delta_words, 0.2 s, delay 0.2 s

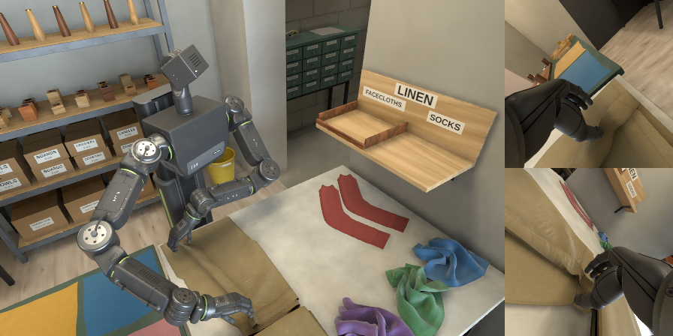R -104 863 468, 35 94 -4, 84 -29 46, 39, tips 12 13 105, 18 66 105, 3 65 106, -11 66 102, -24 67 92. L -330 861 745, -7 100 -3, 87 7 48, 41, tips 12 -13 105, 18 -66 105, 3 -66 106, -11 -66 102, -24 -68 92. Base. Camera 907, -4 58 81, 100 8 0

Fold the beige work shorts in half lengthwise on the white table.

R left 7 up 7 near 3 tipnear 1 tipleft 1 open 5t500498500i500502500m500502500r500503500l500502500 L left 1 up 6 near 1 tipnear 1 tipleft 1 open 5t500502500i500498500m500497500r501498500l500498500 B500500500
